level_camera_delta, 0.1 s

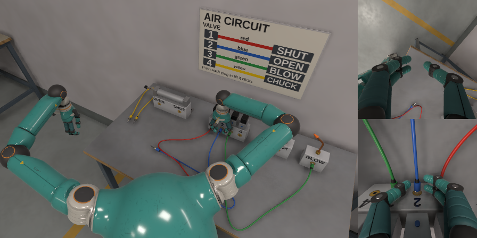R 179 959 822, 2 100 3, -88 0 48, 26, tips 0 -22 145, 12 21 146, -12 21 146. L -542 871 779, 0 100 0, 7 0 100, 25, tips 0 21 146, 12 -20 147, -12 -20 147. Base. Camera 1015, -3 72 69, 100 4 0

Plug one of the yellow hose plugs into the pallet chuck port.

R493478487500500500499t500500500i500500500m500500500 L500500500500500500501t500500500i500500500m500500500 B500500500
